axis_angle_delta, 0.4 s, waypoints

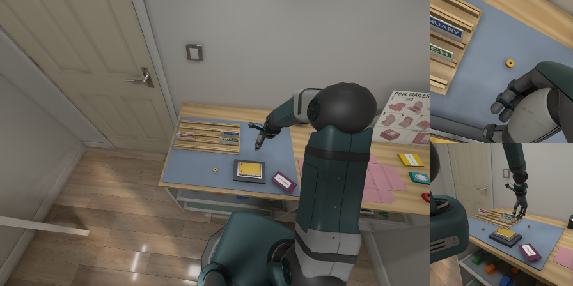R 501 208 130, -47 6 -88, 88 3 -47, 15, tips 16 32 124, 21 62 125, 4 62 125. Base. Head 26 57. Camera 2 204 875, 48 24 -84, 44 -90 0

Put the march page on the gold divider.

position: 3.3 10.5 -2.3; rotation: 0.51 -0.85 0.11 27.2; gripper: 1.5; thumb: 0.0 0.1 0.0; index: 0.0 0.0 0.0; middle: 0.0 -0.1 0.0
base: 0.0 0.0 0.0
head: -0.1 0.0
